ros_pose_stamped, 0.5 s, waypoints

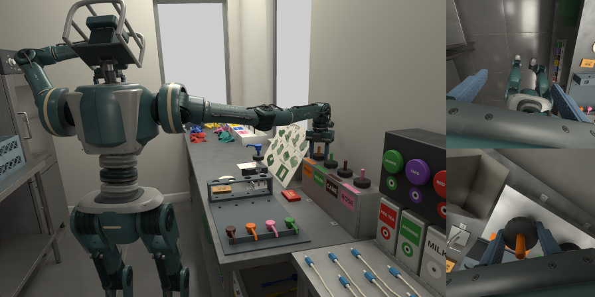R 278 -778 182, 0 1 -100, -52 -85 -1, 51. L 322 144 487, 0 0 -100, 0 -100 0, 110. Base. Camera -968 -472 595, 96 9 -28, 8 -100 -5
right_pose: {position: {x: 0.2777, y: -0.7776, z: 0.1819}, orientation: {x: -0.963, y: 0.269, z: 0.000, w: 0.004}}
right_gripper: {position: 0.0511}
left_pose: {position: {x: 0.3219, y: 0.1436, z: 0.4874}, orientation: {x: -1.000, y: 0.000, z: 0.000, w: 0.000}}
left_gripper: {position: 0.1100}
base: {forward: 0.0000, left: 0.0000, turn_left: 0.000}

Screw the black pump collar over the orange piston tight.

right_pose: {position: {x: 0.2777, y: -0.7776, z: 0.1829}, orientation: {x: -0.963, y: 0.270, z: 0.000, w: 0.004}}
right_gripper: {position: 0.0641}
left_pose: {position: {x: 0.3219, y: 0.1441, z: 0.4874}, orientation: {x: -1.000, y: 0.000, z: 0.000, w: 0.000}}
base: {forward: -0.0001, left: 0.0000, turn_left: 0.000}
